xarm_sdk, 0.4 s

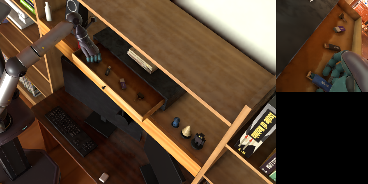R 255 515 1560, 0 0 -100, 100 4 0, 16, tips 17 25 107, 17 68 108, 6 44 74, -10 40 66, -21 40 59. Camera 1120 -204 2909, -34 46 -82, 70 71 10
arm.set_servo_cartesian([255.5, 515.3, 1559.8, -180.0, -0.1, 92.3])
arm.set_gripper_position(140)
arm.move_thumb(16.9, 25.2, 106.9)
arm.move_index(17.3, 68.3, 107.8)
arm.move_middle(6.4, 43.7, 74.5)
arm.move_ring(-9.8, 40.2, 66.3)
arm.move_little(-21.0, 39.5, 59.2)

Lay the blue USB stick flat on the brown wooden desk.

arm.set_servo_cartesian([255.0, 516.0, 1558.9, -179.9, -0.1, 92.4])
arm.set_gripper_position(105)
arm.move_thumb(16.9, 30.1, 105.8)
arm.move_index(17.2, 63.5, 107.4)
arm.move_middle(6.4, 43.8, 74.0)
arm.move_ring(-9.9, 40.1, 66.4)
arm.move_little(-20.7, 39.5, 59.2)
